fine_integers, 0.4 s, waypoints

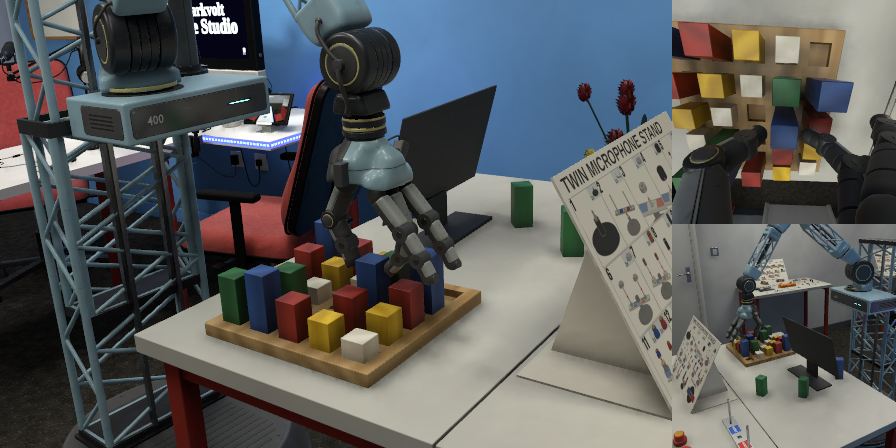R 714 -87 911, 0 0 -100, 100 7 0, 45, tips 0 -35 176, 30 114 165, 0 33 178, -30 115 165. Camera 1394 -863 1302, -66 68 -31, 73 67 -7
71415,-8663,91110,21374,23022,-3,4471,0,-3501,17559,3034,11389,16545,0,3299,17782,-3034,11504,16474

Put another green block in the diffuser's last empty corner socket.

72191,-5422,94816,21361,22988,138,5063,0,-3800,17559,3034,12391,15761,0,3596,17782,-3034,12352,15762
